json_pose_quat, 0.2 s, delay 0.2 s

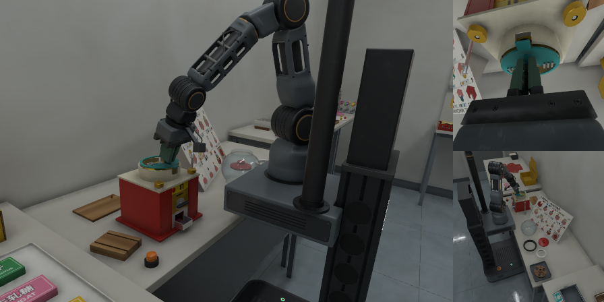R 320 274 211, 37 -2 -93, 2 100 -1, 5. Base. Camera -221 855 464, 50 -82 -29, -85 -53 5
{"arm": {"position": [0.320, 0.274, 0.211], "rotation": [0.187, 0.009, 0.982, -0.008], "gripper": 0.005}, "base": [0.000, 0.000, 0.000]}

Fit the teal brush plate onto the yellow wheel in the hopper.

{"arm": {"position": [0.320, 0.274, 0.190], "rotation": [0.187, 0.009, 0.982, -0.007], "gripper": 0.000}}
